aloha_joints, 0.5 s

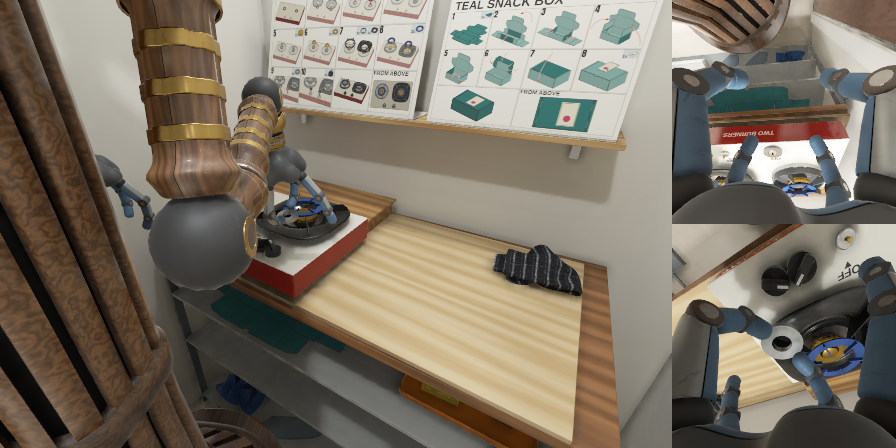R joints -15 -26 10 135 0 -103 15, 359 -256 989, 12 -7 -99, 98 -15 13, 43, tips 0 -33 163, 116 0 177, 0 30 163, -117 0 177. L joints -2 -39 -13 140 -5 -94 -66, 268 139 983, 12 -7 -99, -22 97 -10, 120, tips 0 70 179, 69 0 179, 0 -69 179, -69 0 179. Torso joints 616. Base. Camera -374 -473 1362, 88 11 -47, 12 -99 -1
[-0.036, -0.683, -0.226, 2.442, -0.095, -1.637, -1.152, 0.61, 0.000, 0.070, 0.179, 0.069, 0.000, 0.179, 0.000, -0.069, 0.179, -0.069, 0.000, 0.179, -0.264, -0.461, 0.167, 2.355, -0.007, -1.791, 0.268, 0.22, 0.000, -0.033, 0.163, 0.116, 0.000, 0.177, 0.000, 0.030, 0.163, -0.117, 0.000, 0.177, 0.616, 0.000, 0.000, 0.000]

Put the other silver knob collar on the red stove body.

[-0.036, -0.684, -0.226, 2.442, -0.095, -1.636, -1.152, 0.61, 0.000, 0.070, 0.179, 0.069, 0.000, 0.179, 0.000, -0.070, 0.179, -0.070, 0.000, 0.179, -0.310, -0.346, -0.044, 2.234, -0.061, -1.855, 0.481, 0.14, 0.000, -0.026, 0.159, 0.116, 0.000, 0.177, 0.001, 0.019, 0.157, -0.116, 0.000, 0.177, 0.616, 0.000, 0.000, 0.000]
